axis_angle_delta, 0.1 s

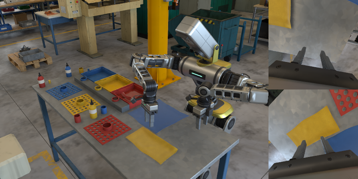R 492 -9 126, 11 8 -99, -32 -94 -11, 50. L 313 199 133, 0 0 -100, -100 1 0, 50. Base. Camera 1218 782 904, -55 -69 -47, -77 64 -4

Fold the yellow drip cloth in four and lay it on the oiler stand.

right position: 1.0 1.4 -0.7; rotation: -0.30 0.26 0.92 9.0; gripper: 5.3
left position: 0.0 0.0 0.0
